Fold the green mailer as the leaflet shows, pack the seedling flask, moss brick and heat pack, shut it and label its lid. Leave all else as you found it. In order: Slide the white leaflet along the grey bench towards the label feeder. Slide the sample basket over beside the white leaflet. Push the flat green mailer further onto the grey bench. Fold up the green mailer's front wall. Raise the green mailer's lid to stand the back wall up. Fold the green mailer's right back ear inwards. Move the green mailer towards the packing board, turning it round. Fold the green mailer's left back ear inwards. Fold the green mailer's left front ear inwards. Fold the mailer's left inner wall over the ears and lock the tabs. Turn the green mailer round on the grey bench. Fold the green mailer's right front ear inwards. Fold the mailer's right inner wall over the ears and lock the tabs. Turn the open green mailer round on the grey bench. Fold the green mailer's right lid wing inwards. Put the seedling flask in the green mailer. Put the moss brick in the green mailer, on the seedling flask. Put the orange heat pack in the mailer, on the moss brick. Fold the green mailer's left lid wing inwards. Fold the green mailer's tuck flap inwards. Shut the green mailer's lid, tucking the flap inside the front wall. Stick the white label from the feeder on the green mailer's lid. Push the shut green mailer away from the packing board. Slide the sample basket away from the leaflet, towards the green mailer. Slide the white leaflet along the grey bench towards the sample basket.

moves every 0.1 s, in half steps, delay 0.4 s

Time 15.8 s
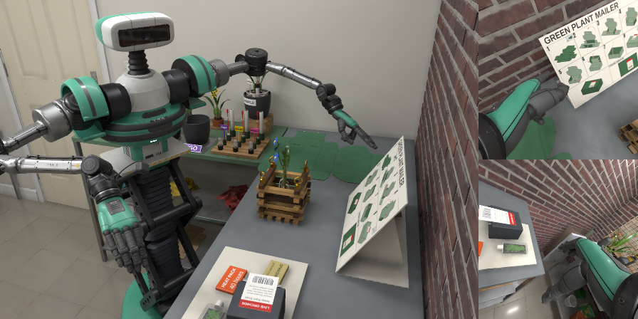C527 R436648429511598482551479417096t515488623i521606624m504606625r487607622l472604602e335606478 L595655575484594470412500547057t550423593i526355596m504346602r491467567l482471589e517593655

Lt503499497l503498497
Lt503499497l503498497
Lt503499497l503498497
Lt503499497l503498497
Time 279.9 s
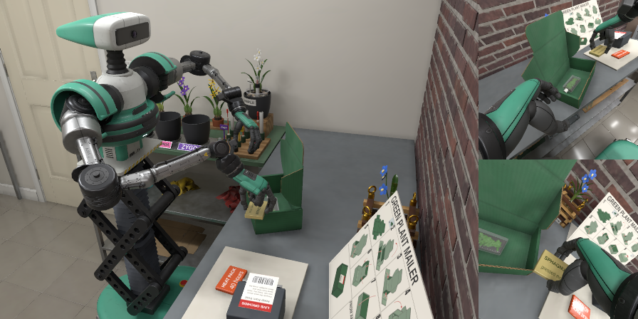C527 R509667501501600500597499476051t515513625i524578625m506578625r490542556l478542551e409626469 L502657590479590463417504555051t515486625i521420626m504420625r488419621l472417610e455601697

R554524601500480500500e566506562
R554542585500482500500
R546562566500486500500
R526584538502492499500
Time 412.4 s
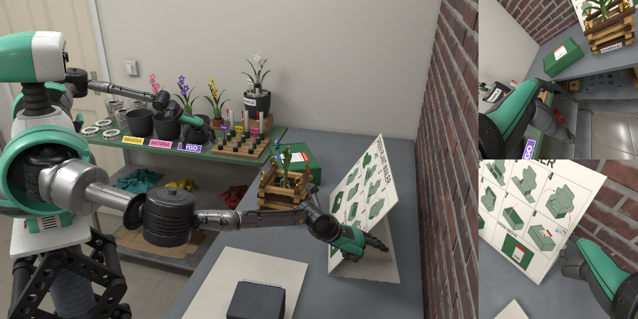C527 R564674455498594534600500504055t524577599i526640601m504653602r491533567l480534562e464607406 L457658606509600502402510480096t515512623i524394624m506394626r490459566l479461560e347595610

Ri505504494
Ri503504493
Ri499503495
R487498485i497502497
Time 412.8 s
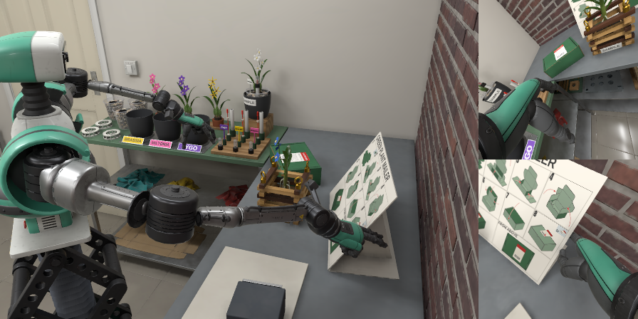C527 R564674459498594534600500504058t524577599i525646594m504653602r491533567l480534562e466607409 L457658606509600502402510480096t515512623i524394624m506394626r490459566l479461560e347595610

R471498464i495501498
R442496470i498497504e467474428
R413494501i500494508
R393496530502496499500i501494508
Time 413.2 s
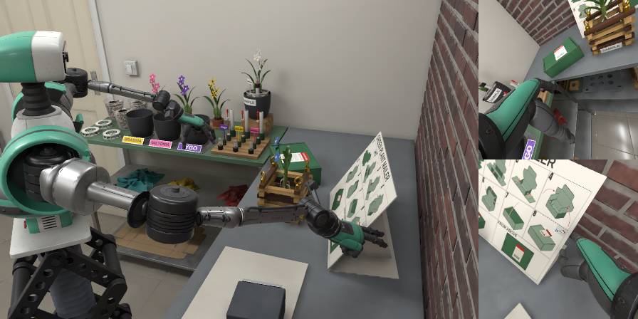C527 R564674459498594534600500504060t524577599i529649589m504653602r491533567l480534562e466607409 L457658606509600502402510480096t515512623i524394624m506394626r490459566l479461560e347595610

R389498541500494497500
R416508546495486491500
R452516549490478485500
R481526549489472480500
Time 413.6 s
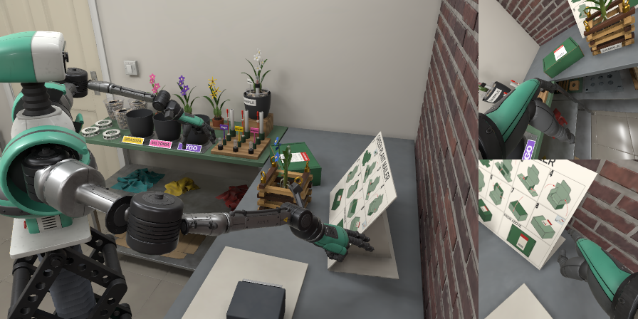C527 R554674455499594534600500504058t524577599i526647592m504653602r491533567l480534562e460603397 L458658605509600502402509480096t515512623i524394624m506394626r490459566l479461560e347595610

R492528548489472478500
R497528547488472476500
R497526547488470476500
R498526545488470476500e515516524
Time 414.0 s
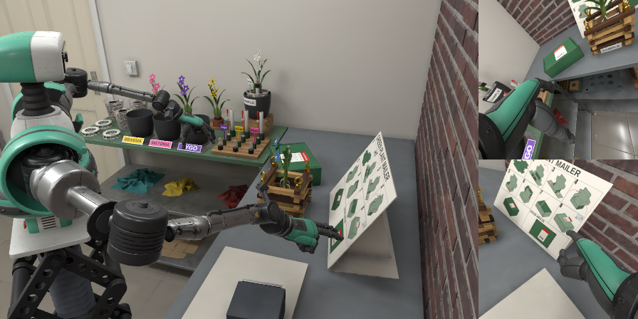C527 R537675465504595530598491515057t524577599i527644597m504653602r491533567l480534562e455602389 L457658606509600502402510480096t515512623i524394624m506394626r490459566l479461560e347595610

R497528544488472476500e515518524
R495528545490472475500
R497528544488472476500
R500518531493480482500
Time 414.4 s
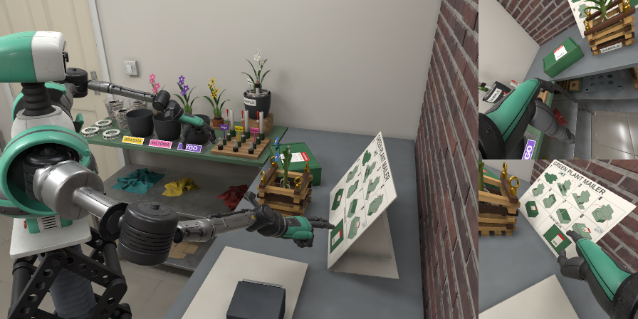C527 R537681474514596524591478536057t524577599i527644597m504653602r491533567l480534562e457606393 L457658606509600502402510480096t515512623i524394624m506394626r490459566l479461560e347595610

hold
R500502500
R499498498500500500500
R499500498
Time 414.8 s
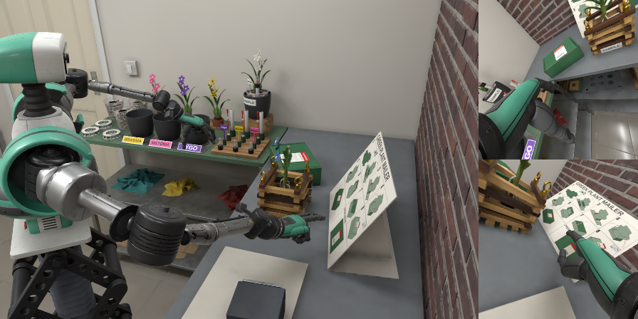C527 R537687482526595520577467555057t524577599i527643597m504653602r491533567l480534562e460611398 L457658606509600502402510480096t515512623i524394624m506394626r490459566l479461560e347595610

hold
hold
hold
B503503499
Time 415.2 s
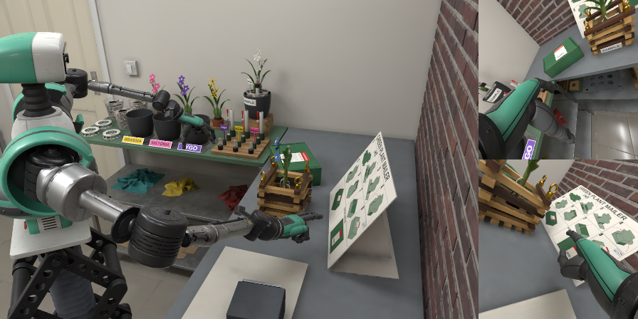C527 R537687483527594521575466556057t524577599i527643597m504653602r491533567l480534562e460613399 L457658606509600502402510480096t515512623i524394624m506394626r490459566l479461560e347595610

B511511497
B520521495
B529529494
B534534493
B536536492
B533534492
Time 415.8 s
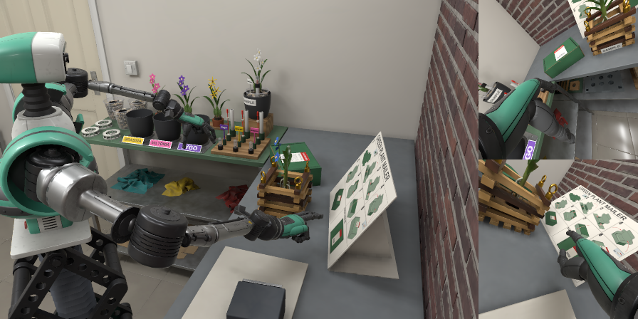C527 R537687484527594521576466556057t524577599i527643597m504653602r491533567l480534562e460612401 L458657606510600503402510481096t515512623i524394624m506394626r490459566l479461560e348595612

R499498496 B528528493
B520520495
B511510497
hold
